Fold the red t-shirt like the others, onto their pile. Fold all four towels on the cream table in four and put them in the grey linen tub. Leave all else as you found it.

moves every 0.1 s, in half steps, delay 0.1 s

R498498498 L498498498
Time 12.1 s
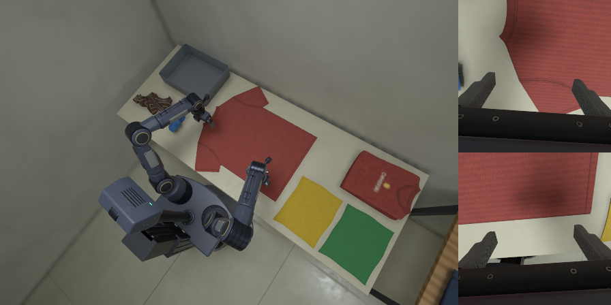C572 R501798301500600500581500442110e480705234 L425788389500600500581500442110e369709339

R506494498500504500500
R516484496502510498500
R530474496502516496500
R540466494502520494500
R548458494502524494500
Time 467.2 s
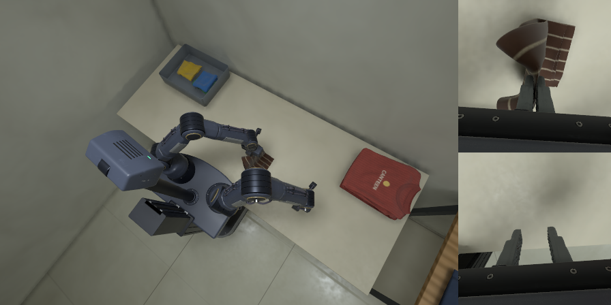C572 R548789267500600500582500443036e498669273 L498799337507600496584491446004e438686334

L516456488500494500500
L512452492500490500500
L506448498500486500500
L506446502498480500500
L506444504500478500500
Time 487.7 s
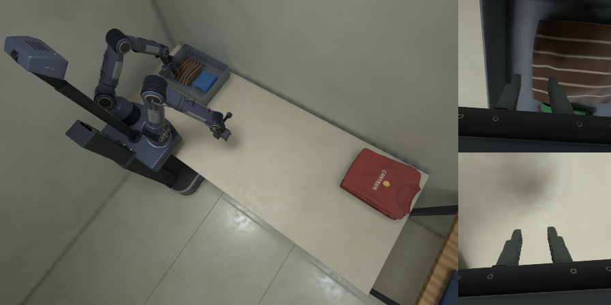C572 R453789361500600500582500443036e404669367 L361811498500600500556500583038e336691457

L500466502500506500540
L504448506500510500540
L504440506500512500540
L506436506500514500529
L508434506500518500500
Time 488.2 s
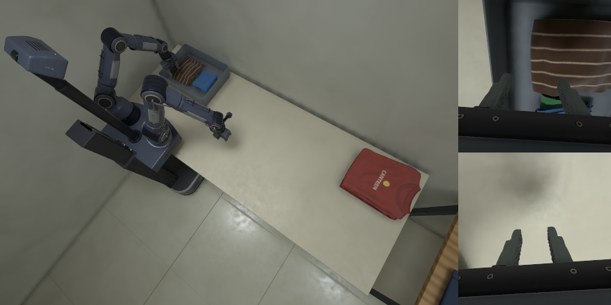C572 R453789361500600500582500443036e404669367 L362802499500600500562500579074e332686454

L512436508498526500500
L512442508498532500500
L514446508498534500500
L516448506498536502500
L518452506496536502500
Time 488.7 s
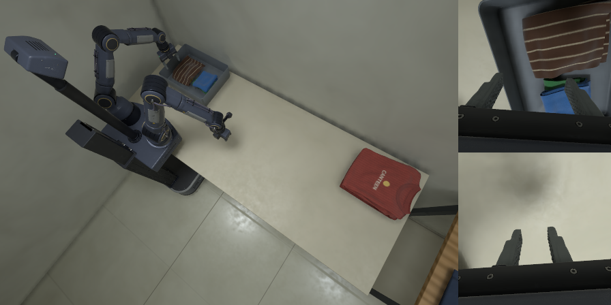C572 R453789361500600500582500443036e404669367 L366786501500600499579501561088e326681452

L520456504496536500500
L518460504496536500500
L518464504498534500500
L516470504498534500500
L516472502496536500500
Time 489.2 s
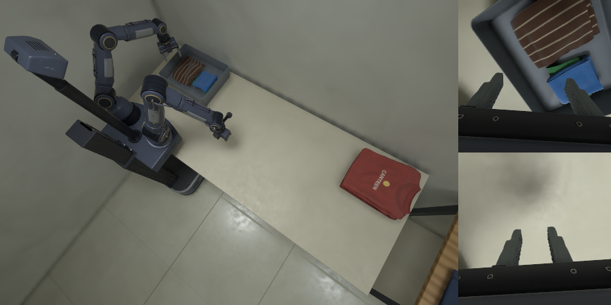C572 R453789361500600500582500443036e404669367 L371774503498600497595503532088e324681453

L514474500496534500500
L516474500496534500500
L514476500496534500500
L514476500494534500500
L514478498494534498500
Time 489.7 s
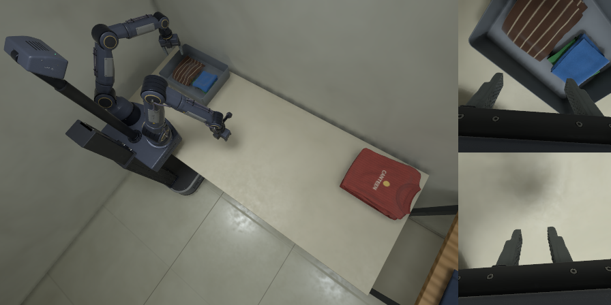C572 R453789361500600500582500443036e404669367 L376768503496600494600504500088e325682456

L514478498494534498500
L512480498496534498500
L512482498496534498500
L512486498496534500500
L510488496496532500500
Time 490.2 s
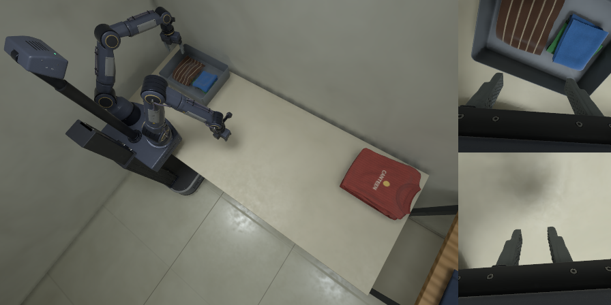C572 R453789361500600500582500443036e404669367 L380762503495599491595502468088e326685459

L508490496496526500500
L506494498496522500500
L504496498496518498500
L502496498498514498500
hold
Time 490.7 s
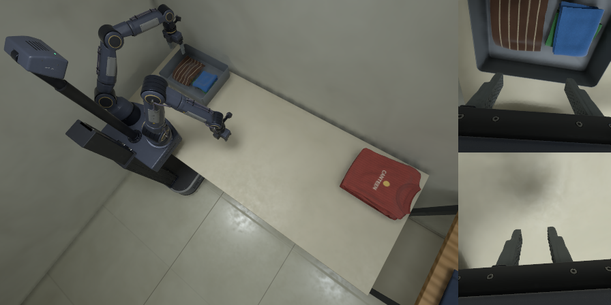C572 R453789361500600500582500443036e404669367 L383760503492599488585500447088e328687461

L498498498500502500500
hold
hold
R498498500500500500540 L484502492502500500522
R498498500500500500540 L468504482502500498500
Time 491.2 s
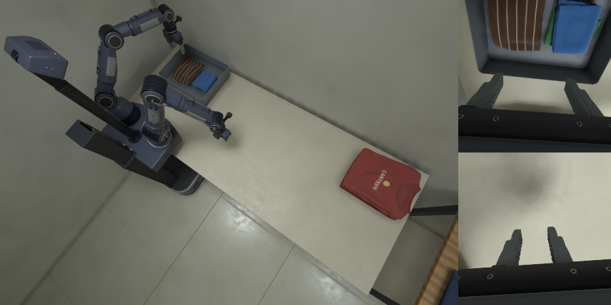C572 R453789361500600500582500443036e404669367 L383760502492599489583500444088e328687461

R496498498500500500540 L450506474502500498500
R496498498500500500540 L436508469504500498500e452456472
R496498500500500500540 L428512465504500498500e446454468
R498498500500500498540 L426512461504500496500
R498498500500500498531 L422512461
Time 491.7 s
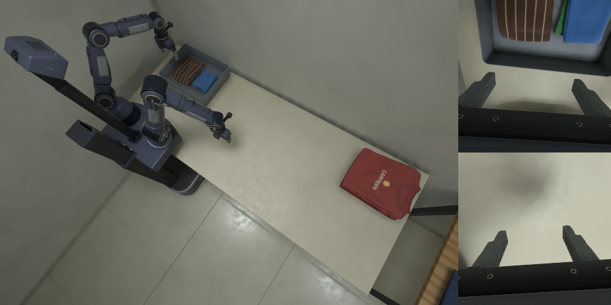C572 R453789361500600500582500443086e404670367 L368763495494599492583500444110e317677455

L422512461504500498500
L426512463504500498500
L426512461504500498500
L422512461504500498500
L424510461504500498500
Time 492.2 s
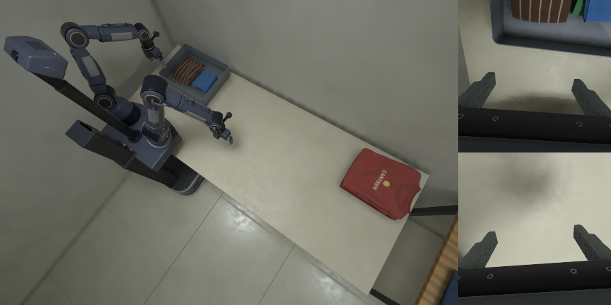C572 R453789361500600500582499443109e404669367 L349767484497600495583500444110e299668447

L426510461504500498500
L426512461504500498500
L428512463502500498500
L434510467502500498500
L448508474502500498500
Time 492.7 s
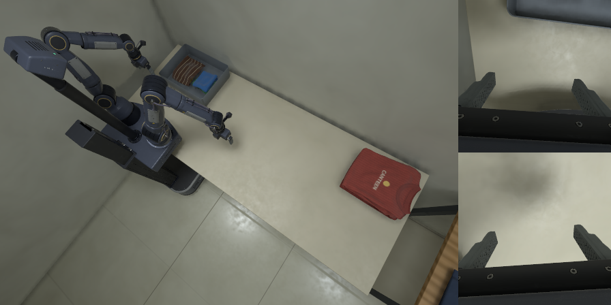C572 R453789361500600500582499443109e404669367 L329770474499600499583500444110e279665440

L462506480502500500500
L478504488
hold
L498498498500500500500
hold
hold
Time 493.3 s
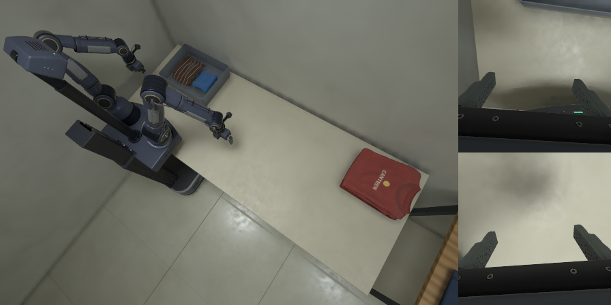C572 R453789361501600500582499443109e404669367 L322771471500600500583500444110e270665437

hold
hold
hold
hold
hold
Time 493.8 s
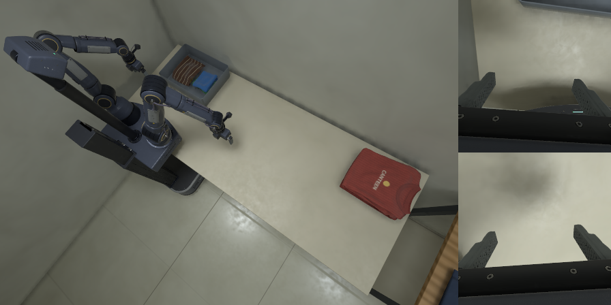C572 R453789361501600500582499443109e404669367 L323771471500600500583500444110e270665437

hold
hold
hold
hold
hold
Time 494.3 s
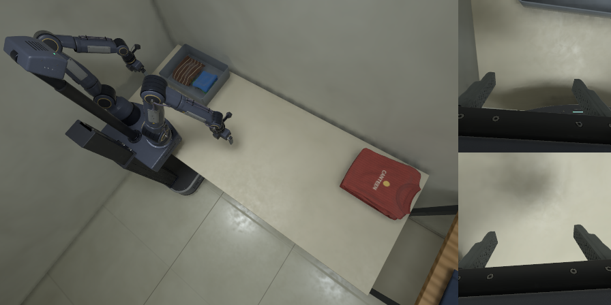C572 R453789361501600500582499443109e404669367 L323771471500600500583500444110e270665437

done
